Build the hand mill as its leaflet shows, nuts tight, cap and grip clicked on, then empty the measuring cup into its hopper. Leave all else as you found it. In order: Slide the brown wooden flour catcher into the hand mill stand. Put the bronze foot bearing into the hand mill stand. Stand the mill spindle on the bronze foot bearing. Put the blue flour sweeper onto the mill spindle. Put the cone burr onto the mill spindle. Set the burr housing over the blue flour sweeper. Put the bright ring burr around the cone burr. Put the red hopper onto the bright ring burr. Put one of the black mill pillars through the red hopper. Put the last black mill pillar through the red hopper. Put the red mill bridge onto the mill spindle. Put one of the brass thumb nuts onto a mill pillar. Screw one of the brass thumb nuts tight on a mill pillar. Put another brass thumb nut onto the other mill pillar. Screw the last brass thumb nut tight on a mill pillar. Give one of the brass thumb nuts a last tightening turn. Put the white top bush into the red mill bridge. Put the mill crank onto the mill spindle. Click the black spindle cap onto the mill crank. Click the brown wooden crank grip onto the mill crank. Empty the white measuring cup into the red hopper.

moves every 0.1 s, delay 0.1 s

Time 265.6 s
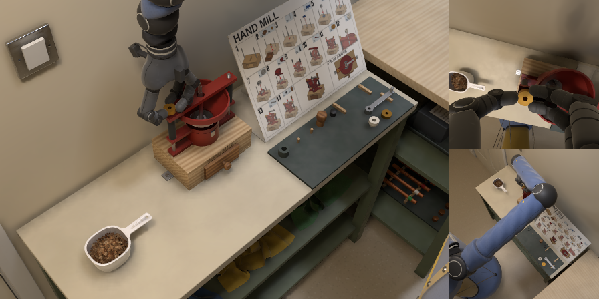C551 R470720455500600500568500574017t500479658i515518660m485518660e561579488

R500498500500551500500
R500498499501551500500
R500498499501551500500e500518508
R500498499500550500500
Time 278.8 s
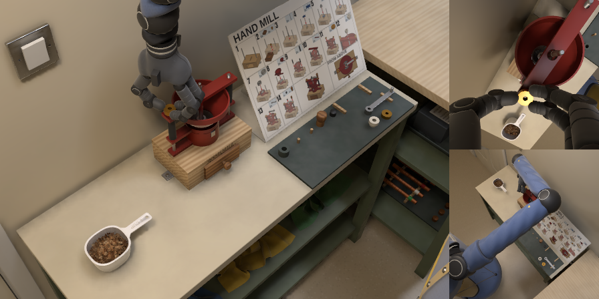C551 R470720456500600500591500460016t500479658i515517659m485518660e562587493

R501499499500549500500
R501499499500549500500e501515506
R501498499501548500500
R501498499501548500500
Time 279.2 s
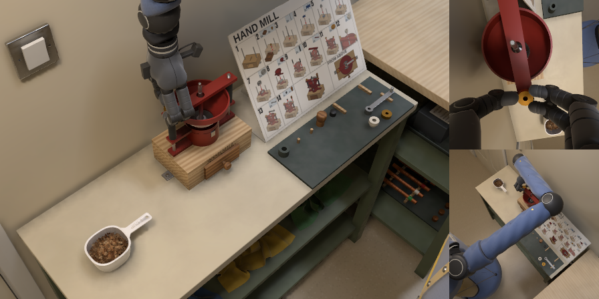C551 R470720456500600500540500408016t500479658i515517659m485518660e564593497

R501498499500549500500
R501498499500549500500e501516506
R501499499500548500500
R501499498500548500500e501512504
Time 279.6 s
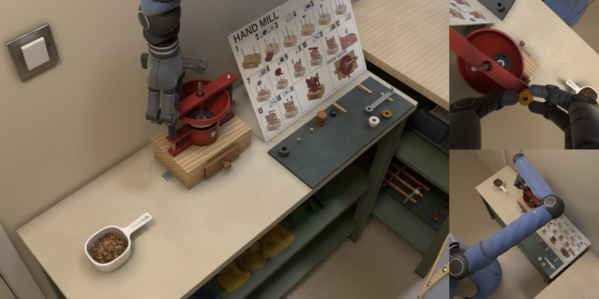C551 R471720456500600500469500405016t500480658i515517660m485518660e564600499

R501498499500533500500
R501498499500513500500
hold
Rt500506497i500495498
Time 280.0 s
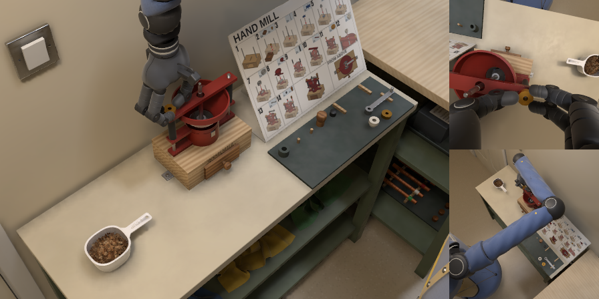C551 R471720456501600500435500424016t500480658i515517660m485519660e565603500

Rt500505498i500496498m500494497
R500498499500499500500t500502499i500498499m500497499
R500498499500498500500t500499500i500501500m500501500e499494498
R500499499500496500500t500498500i500502500m500502500e498489496
R500499499500494500500t500497500i500503500m500503500e498488495
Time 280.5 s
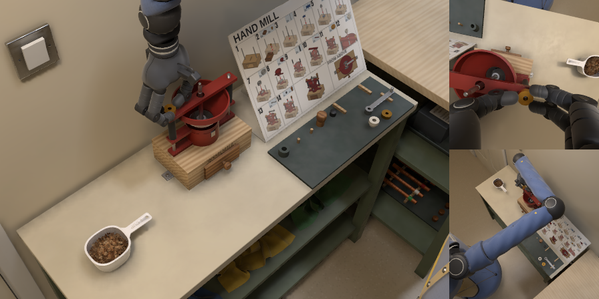C551 R471720456501600500437500423018t500479658i515518660m485519660e565601500

R500499499500488500500t500496500i500503500m500504500
R500498499500482500500t500497500i500503500
R500498499500470500500e498492496
R500498499500458500500i500502500
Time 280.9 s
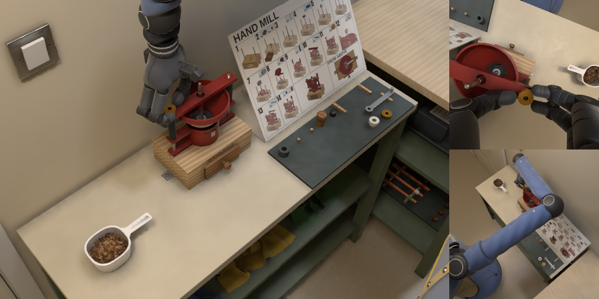C551 R471720456501600500451500413025t500475658i515522660m485523660e564597498

R499498498500454500500
R500499498500456500500e498498498
R499499498500457500500
R500499499500455500500
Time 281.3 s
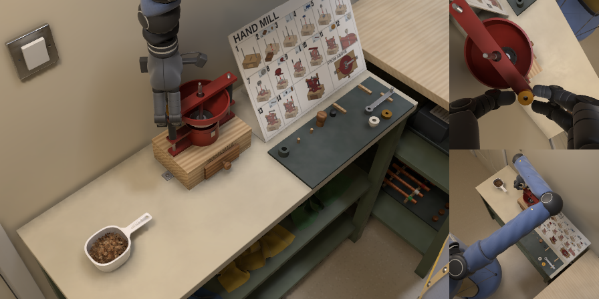C551 R471720456501600500513500401027t500474658i515524660m485524660e563593496

R499498498500453500500e497488493
R499498497500451500500
R500498497500451500500
R500498498500451500500e496486491
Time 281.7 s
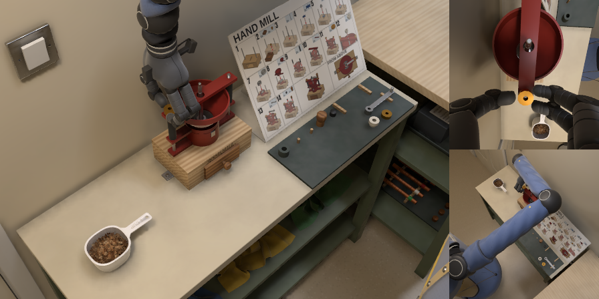C551 R470720456501600500574499433027t500474658i515524660m485524660e562588493

R500498498500451500500
R500498498500450500500
R501499498500450500500e496486489
R501498498500449500500
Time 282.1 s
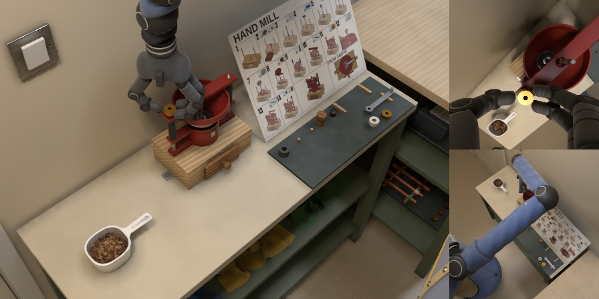C551 R470720456501600500600499500027t500474658i515524660m485524660e561581489

R501498497500449500500
R500498498500449500500e495485487
R501498498500449500500
R501498498500449500500
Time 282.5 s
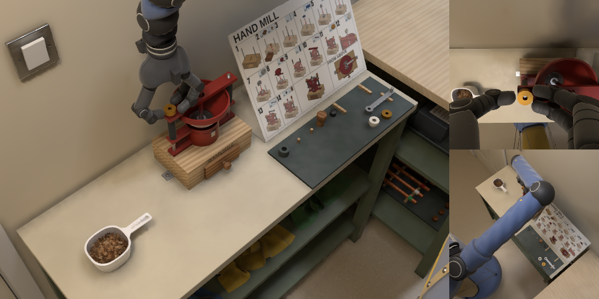C551 R470720455501600500572500570027t500474658i515524660m485524660e559573483

R502499498500448500500e495485486
R502499498500448500500
R502498499500453500500
R501498499500472500500
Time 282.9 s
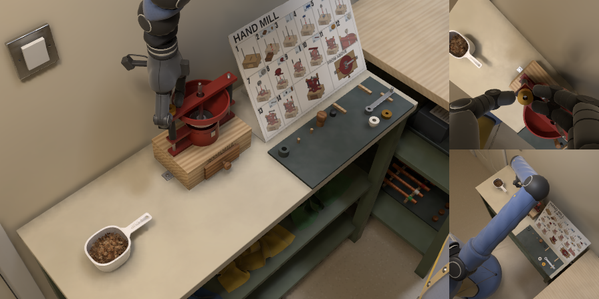C551 R471720455501600500502500600027t500474658i515524660m485524660e557566476

hold
hold
hold
hold
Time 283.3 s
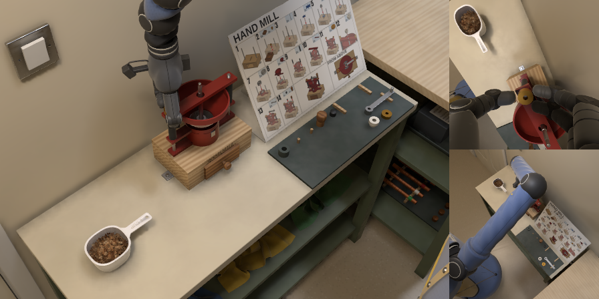C551 R471720455501600500477500597027t500474658i515524660m485524660e557564474

R500499498500501500500t500506500i500495500m500495500
R500499498500502500500e500509507
R501499499500503500500i500495500m500495500e502513511
R501499500500505500500t500498501i500499500m500499500e502513512
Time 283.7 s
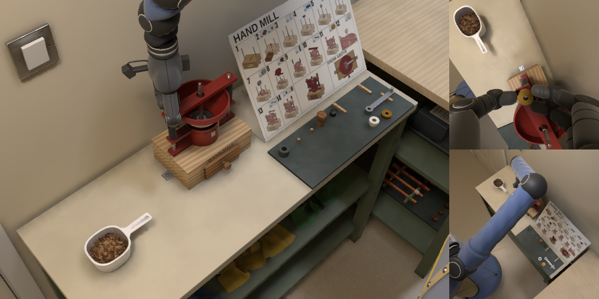C551 R471720455500600500479500598020t500478658i515521660m485521660e557565475

R500498499500507500500t500501499i500498499m500498499e501513511
R500499498501509500500t500505497i500496498m500496498e501514511
R500499498501514500500t500508496i500494497m500494497
R500498498500521500500m500494497
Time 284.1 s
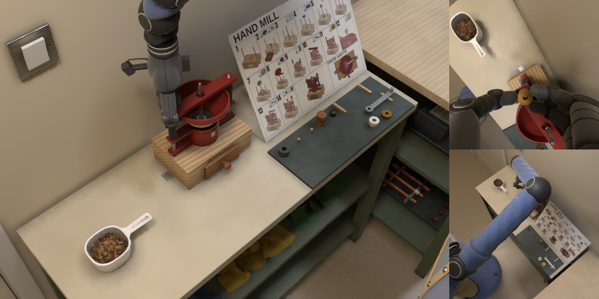C551 R471720455500600500489500599019t500478658i515519660m485519660e558569480

R500498499500533500500t500508497i500493497m500493497
R499498499500544500500
R499498499500550500500
R499499499500551500500e502518512
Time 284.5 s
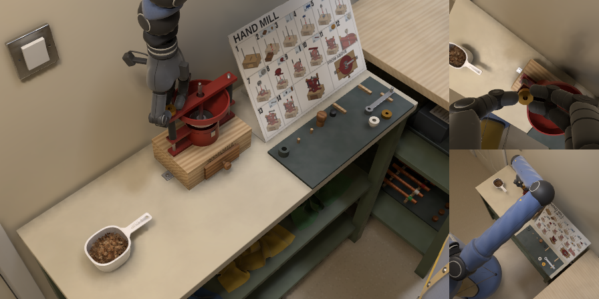C551 R470720455501600500535500594017t500480658i515518660m485519660e560575485

R500499500501551500500
R500498500501550500500
R500498500500551500500
R500498500500551500500e502518510
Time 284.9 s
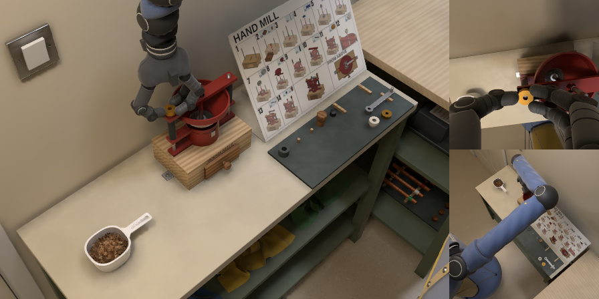C551 R470720455501600500590500543016t500480658i515518660m485518660e561582490

R501499500501551500500
R501499500501550500500
R501498500500549500500e501515507
R501498500500548500500
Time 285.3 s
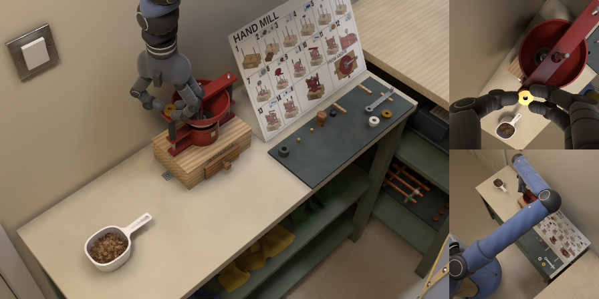C551 R470720456500600500595500469016t500480658i515518660m485518660e563590494

R501499500500548500500
R502498499500548500500
R502498499500549500500e501515506
R502499499500549500500
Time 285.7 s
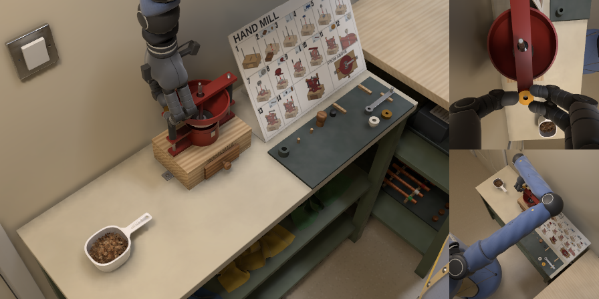C551 R470720456500600500550500414016t500480658i515518660m485519660e564596498

R502498499500549500500
R502498499500549500500e501514505
R502498498500548500500
R502498498500547500500
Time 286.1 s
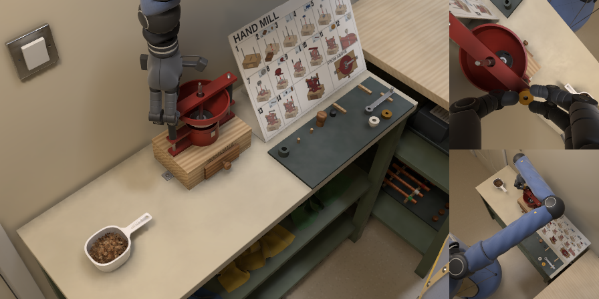C551 R471720456500600500479500402016t500480658i515519660m485519660e565601500

R501498498500534500500e501509503
R501498498500515500500
hold
hold
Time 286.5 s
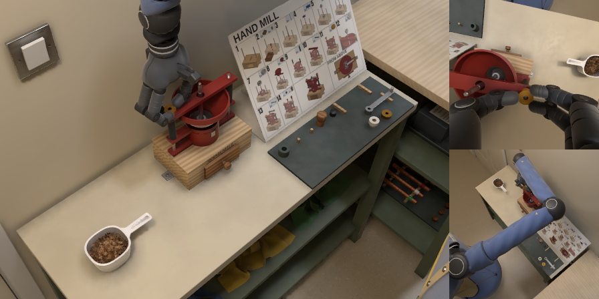C551 R471720456501600500436500424016t500480658i515519660m485519660e565604501

R501498498500498500500t500504498i500495498m500495498e499499499
R501498499500497500500t500501500i500499500m500499500e499492497
R501498499500495501500t500499500i500501500m500501500e499489496
R501498499500493501500t500498500i500502500m500502500e499489496
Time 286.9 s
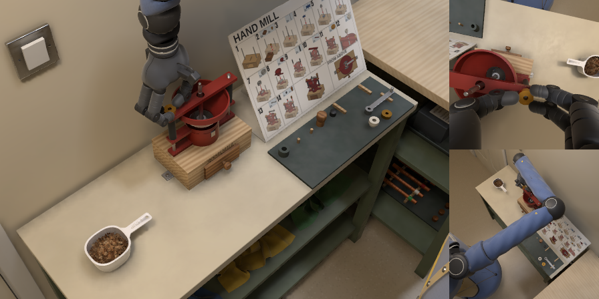C551 R471720456501600500437500423017t500480658i515519660m485519660e565603500

R500499498500487500500t500496499i500503499m500503499
R500499498500479500500t500496500i500503500m500503500
R499499498500467500500m500503500
R499498499500456500500i500502500m500502500e497488494
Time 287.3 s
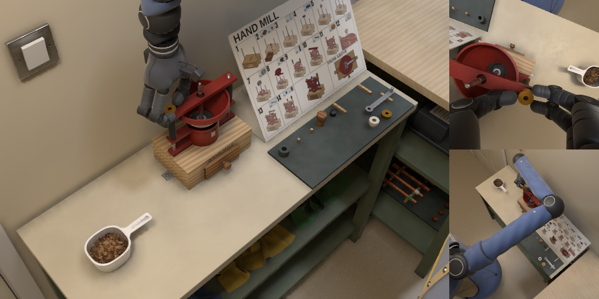C551 R471720456501600500453500412024t500476658i515523660m485523660e564599499

R500498499500453500500
R499498498500456500500
R500499498500457500500e498498498
R499499498500455500500
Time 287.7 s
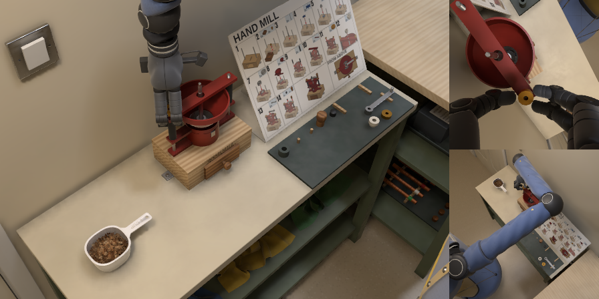C551 R471720456501600500516500401027t500475658i515524660m485524660e564593496

R500499499500453500500
R500498498500451500500
R500498497500451500500e496486491
R500498497501451500500
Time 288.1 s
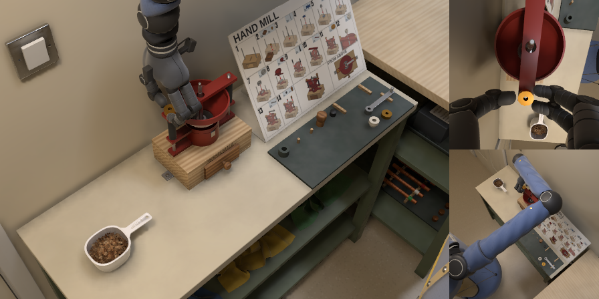C551 R470720456500600499576499435027t500475658i515524660m485524660e563590495

R499497498500451500500
R500498498500451500500e496487491
R501499498500451500500
R501499498500450500500
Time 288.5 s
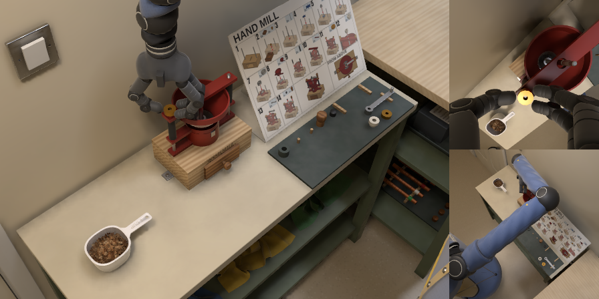C551 R470720456501600500600499504027t500475658i515524660m485524660e561583490

R501498498500450500500e495485488
R501498497500449500500
R501498497500449500500
R501498498500449500500e495486487
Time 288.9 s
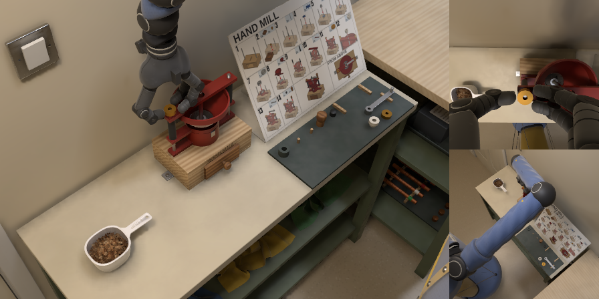C551 R470720455501600500570500571027t500475658i515525660m485524660e560575485

R501498499500448500500
R502498499500448500500
R502499499500455500500e494487486
R501498499500474500500
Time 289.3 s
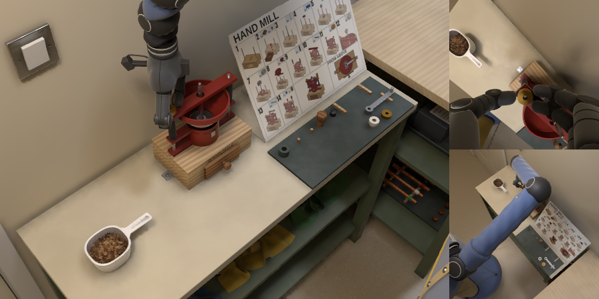C551 R471720455500600500500500600027t500475658i515525660m485524660e558568479

hold
hold
R500499499500502500500t500502500i500498500m500498500e500508505
R500499498500503500500t500506500i500495500m500495500e501511508
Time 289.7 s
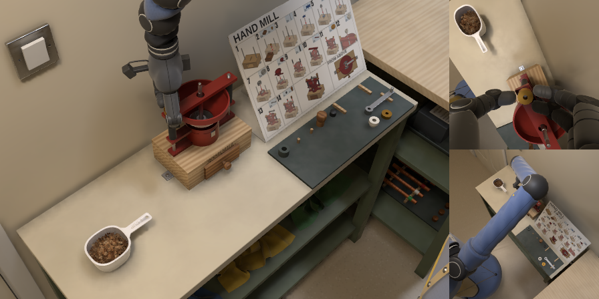C551 R471720455500600500477500597027t500475658i515525660m485524660e557565476

R500499498500503500500i500495500m500495500e500510507
R501498499500504500500t500501500i500495500m500495500
R500498499500507500500t500498500i500494500m500495500
R500499499500510500500t500500499i500499499m500499499
